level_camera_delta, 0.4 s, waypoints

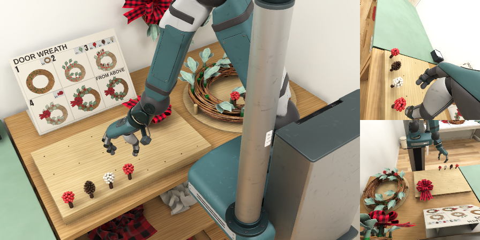R -192 802 828, 2 99 10, -97 0 22, 52, tips 15 13 124, 24 80 125, 7 81 125. Base. Camera 940, -2 64 77, 100 3 0

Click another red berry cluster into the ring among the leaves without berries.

R502580512500503500499t500499500i500500500m500500500 B500500500
